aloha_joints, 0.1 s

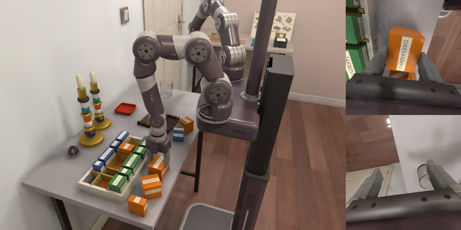R joints 51 33 23 76 0 48 -51, 353 -546 239, 0 0 -100, 0 100 0, 94. L joints 19 28 49 116 -1 -12 68, 262 256 77, 0 0 -100, -100 6 0, 64. Torso joints 912. Base. Camera -69 995 813, 29 -80 -53, -94 -35 1
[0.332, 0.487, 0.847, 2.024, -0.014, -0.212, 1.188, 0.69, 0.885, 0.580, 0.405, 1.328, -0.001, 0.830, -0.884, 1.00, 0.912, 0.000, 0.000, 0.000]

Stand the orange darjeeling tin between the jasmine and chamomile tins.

[0.330, 0.393, 0.797, 2.096, -0.027, -0.142, 1.203, 0.58, 0.886, 0.578, 0.406, 1.329, 0.000, 0.829, -0.886, 1.00, 0.913, 0.000, 0.000, 0.000]
